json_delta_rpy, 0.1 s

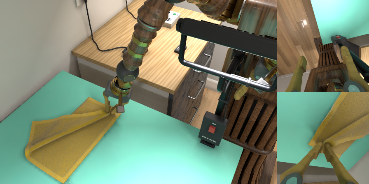R 400 -468 31, 12 -31 -94, 33 -88 33, 4. L 365 -17 284, 0 0 -100, 0 -100 0, 100. Camera 894 -59 774, -60 -35 -72, -50 87 -1

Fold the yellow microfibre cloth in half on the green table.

{"right": {"position": {"x": 0.4, "y": 0.1, "z": -0.3}, "grip": 0.00}}
